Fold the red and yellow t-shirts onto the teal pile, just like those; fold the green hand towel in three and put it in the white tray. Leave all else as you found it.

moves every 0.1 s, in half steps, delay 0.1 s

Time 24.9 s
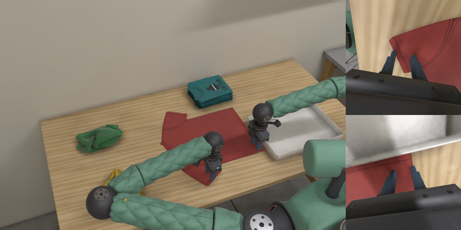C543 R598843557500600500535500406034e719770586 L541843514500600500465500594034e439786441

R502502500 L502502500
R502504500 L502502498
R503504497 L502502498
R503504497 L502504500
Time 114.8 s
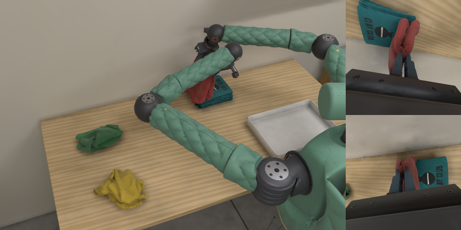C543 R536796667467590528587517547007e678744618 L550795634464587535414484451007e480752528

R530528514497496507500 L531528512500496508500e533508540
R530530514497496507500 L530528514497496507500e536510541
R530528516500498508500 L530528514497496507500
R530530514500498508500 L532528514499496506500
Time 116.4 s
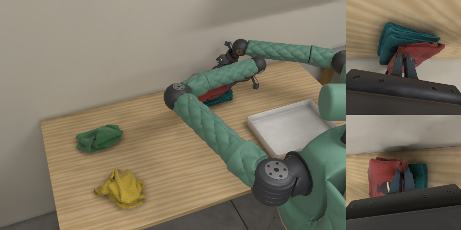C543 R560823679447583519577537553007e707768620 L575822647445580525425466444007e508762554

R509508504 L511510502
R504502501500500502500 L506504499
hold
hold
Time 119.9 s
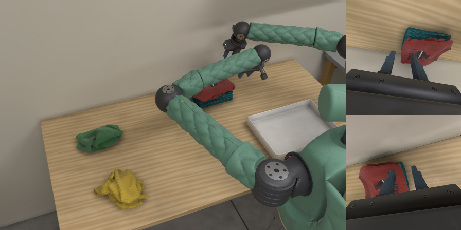C543 R576798682484593534594505532038e704742619 L590798638480589541406494467038e497757545

R502496500 L500498498500500500500
hold
L499496496
hold
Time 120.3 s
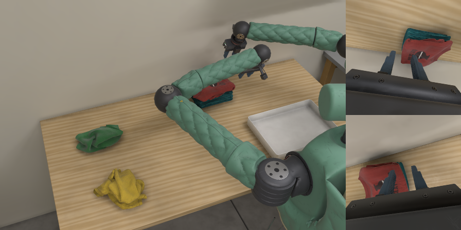C543 R576798682484593534595505532038e704742619 L590798638480589541406494467038e496757545

R499496496 L499496496
R499496494 L499496496
hold
L499496496
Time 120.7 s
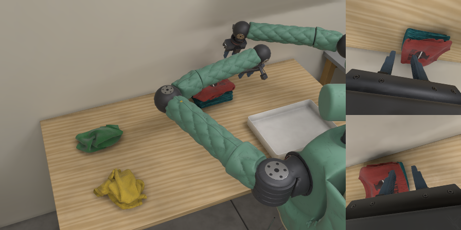C543 R576798681484593534595505532038e704742619 L590798638480589541406494467038e496757545

hold
hold
R514496489498506500512 L494498481498500498512
R532496479494516501500 L488498464495500497500
R550494468492524502500 L482498445495500495500
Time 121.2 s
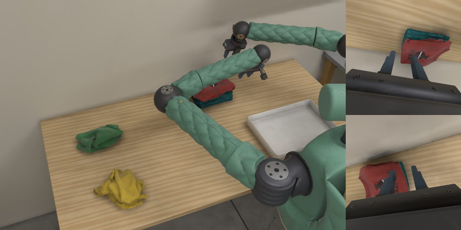C543 R578798680484593533596506529043e707742619 L589798635481590540406495467050e494757543

R563494460488530503500 L478498429493498495500
R565496453489534505500e544504496 L475498424490498494500e463510463
R565498453486534503500e544502494 L475498426490498494500e463508461
R561498452486534503500 L472498430490498494500e462512459
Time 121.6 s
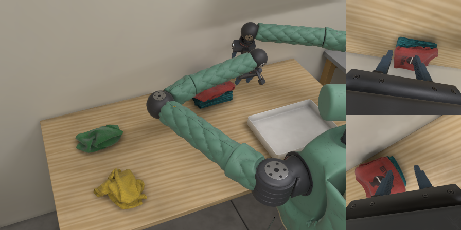C543 R591798672489595529599510506050e719741617 L584798621484592535406497467050e485758535

R557500451486534503500 L473502434490498494500e465518461
R554498447486534503500 L472500437489498494500e467516462
R550494446486534503500e512498499 L472498439489498494500e469510462
R546500439486534503500e531512493 L470502439490498494500e468512458
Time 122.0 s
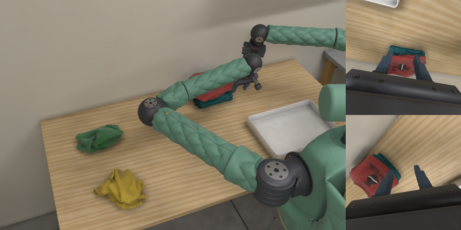C543 R602797662493597522597512480050e730739615 L578798608488595528406498466050e477759525

R542500438489534505500 L471502443490498494500
R536494439491534504500 L473498451490500494500
R531496438490534500500 L471500453489500494500
R529500438490536500500 L469506453489500496500
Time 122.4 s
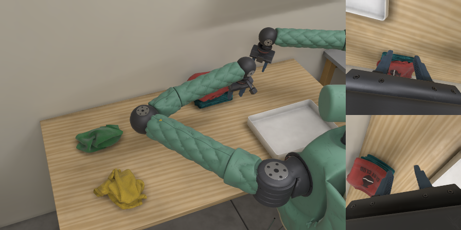C543 R611798649495598516589512456050e738741613 L572799597492597522406500465050e471761516

R529500436490536500500e516504497 L469506453489500496500
R529502434492536500500e518502496 L470508455489500496500
R529502434492536500500e513500495 L470508457489500496500
R527504435490534500500 L472510457489500496500
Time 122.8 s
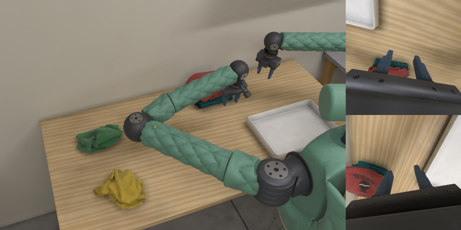C543 R617799636498599511573509433050e744740611 L565801587495599514406500465050e466763507

R525504435490534500500 L471510461489500496500
R523504436492534500500 L472510465489500496500
R522506434492534500500 L472514465489500496500
R517504439492532500500e508504498 L473512471491500496500
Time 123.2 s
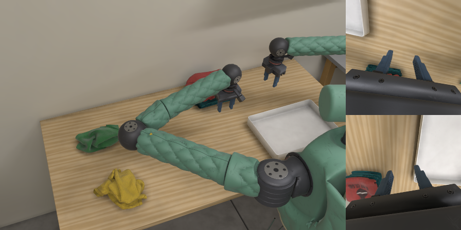C543 R622800622500600505554504416050e749742609 L559804579498600506406500465050e461765498

R515504446494528499500e504500499 L478510476493500497500
R509502457494522499500 L482508482494500499500
R506502470496514499500 L489506488496500499500
R505500485498506500500 L495502495
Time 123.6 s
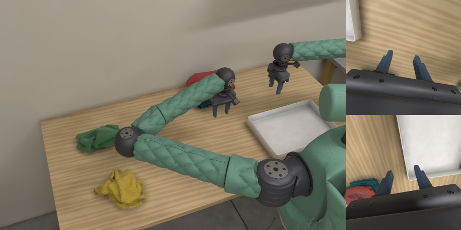C543 R624801612501600501537500407050e750741609 L554807575499600501406500465050e459766494

hold
R502498498 L502496498
hold
hold
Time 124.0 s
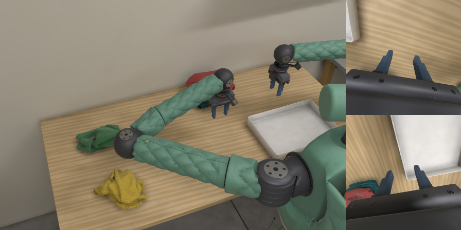C543 R625802610500600500535500406050e751741608 L554807575500600500406500465050e459766493

hold
R502498500 L502498500
hold
R502498500 L502498500
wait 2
B500501500
B499506500
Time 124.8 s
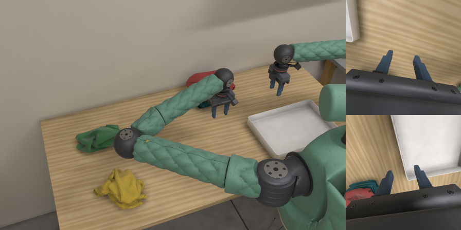C543 R625802611500600500536500407050e751741608 L554807575500600500406500465050e459767493

B498513500
B497519499
B497525500
B496532500
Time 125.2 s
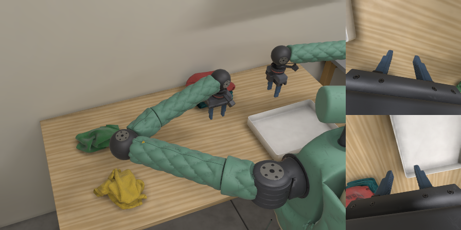C543 R619802607500600500536500407050e744741605 L548807571500600500406500465050e452767489

B494539500
B493543500
B493549500
B493552500
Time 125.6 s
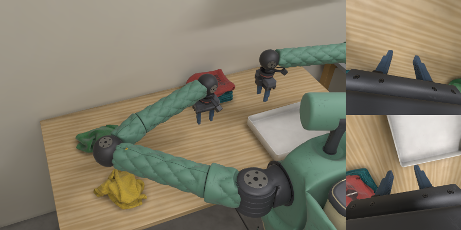C543 R602802598500600500536500407050e728741596 L531807562500600500406500465050e436767481

B492557500
B491561501
B491563500
B491564500
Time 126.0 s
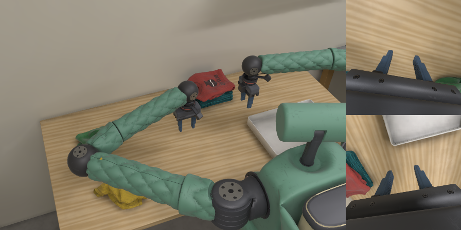C543 R580802586500600500536500407050e706741584 L509807550500600500406500465050e414767469

B490567500
B490567501
B490567501
B490567500
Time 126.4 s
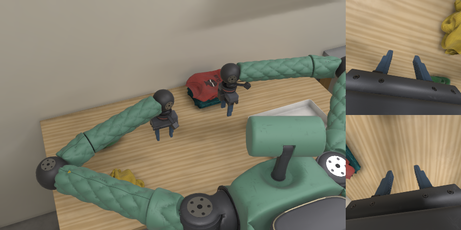C543 R555802572500600500536500407050e680741570 L484807536500600500406500465050e389767455

B491564500
B492561500
B492559500
B492556500
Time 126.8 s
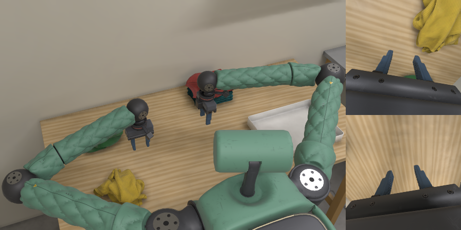C543 R531802559501600500536500407050e657741557 L460807523500600500406500465050e365767442

B492552500
B493548500
B494542500
B495536500
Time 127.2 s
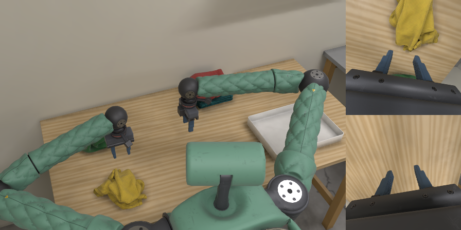C543 R511802548501600500536500407050e639741547 L440807512500600501406500465050e347767432

B495531501
B496524500
B498517500
B499510500
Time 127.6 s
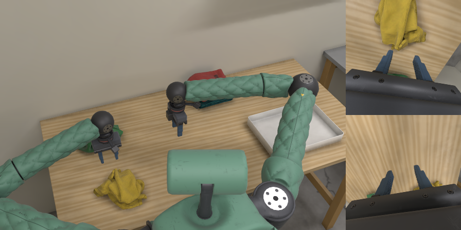C543 R503802544500600500536500407050e630742542 L432807508500600501406500465050e338767427

hold
hold
hold
hold
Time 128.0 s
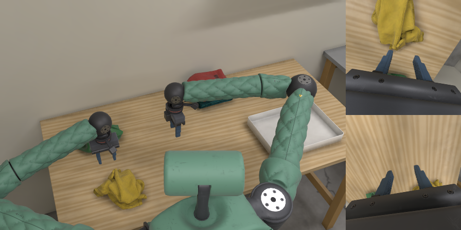C543 R503802544500600500536500407050e628741541 L432807508500600500406500465050e337767426

hold
L506512499500500500475
L515528501
L523548503
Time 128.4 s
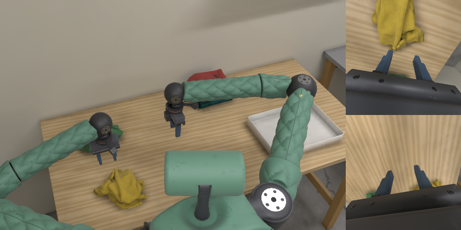C543 R502802543500600500536500407050e628741541 L433810508500600500406500465047e337768427

L526562505
L523572503
L519572502
L513564501e509530512
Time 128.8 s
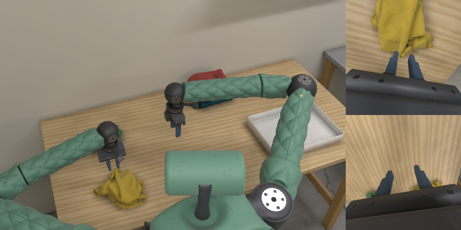C543 R503802544500600500536500407050e628741541 L437825509500600500406500465025e339776431

L508556500
L506542499
L503528497
L502512498
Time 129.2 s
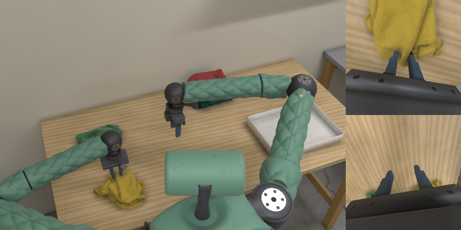C543 R503802544500600500536500407050e628741541 L439836509500600500406500465025e340780431

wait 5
L500498498
hold
hold
hold
L502496498500500500490
L502496498500500500490
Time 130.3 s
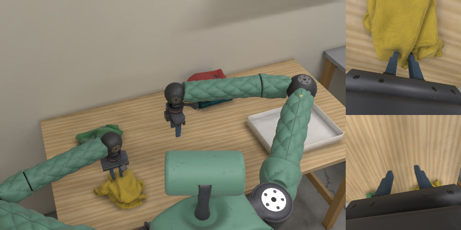C543 R503802544500600500536500407050e628741541 L438836509500600500406500465025e340780431

L500498498500500500490
L500498498500500500492
L500498498500500500493
L502496500500500500493
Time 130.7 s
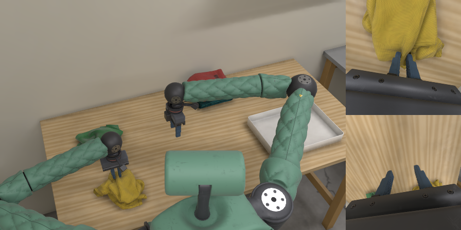C543 R502802544500600500536500407050e628741541 L438836509500600500406500465006e340780431

L502496500500500500495
hold
hold
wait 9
R515494503499500504500 L501476496502500502500
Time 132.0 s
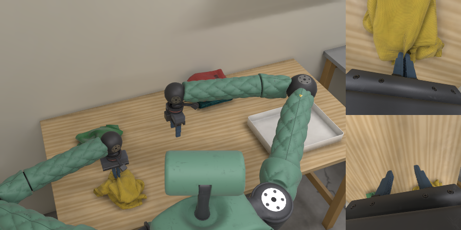C543 R503802544500600500536500407050e628741541 L438836509500600500406500465004e340780431

R531492510498500509500 L503452495507500503500
R549488518495500513500 L509422496509498504500
R560486522494500518500 L514402497511498504500e501458512
R562484523492500520500 L514390499511500506500e501450516
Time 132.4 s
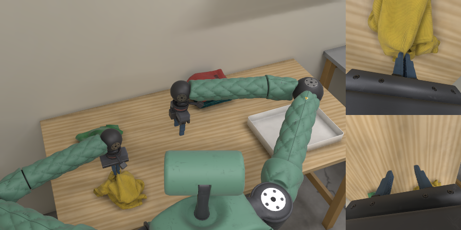C543 R510800547493600497536500407050e642745535 L439824509498600505407500464004e339774431

R558484522492500520500 L512394499511500506500e506450519
R554484521492500518500e567520459 L513396503513500505500e508452517
R551486519492502520500 L511394506513500505500e509452523
R547482518492502520500 L512394508513500505500e511448522
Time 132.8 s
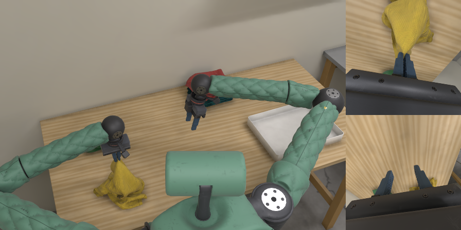C543 R522798551479597492536500407050e658749525 L442802509494599515406500465004e340762435

R547484518493500522500 L515394511515500505500
R545484517493500522500 L519394514518500506500
R544482515493500522500 L522394516516500507500
R542484515493500522500 L526396515516500507500
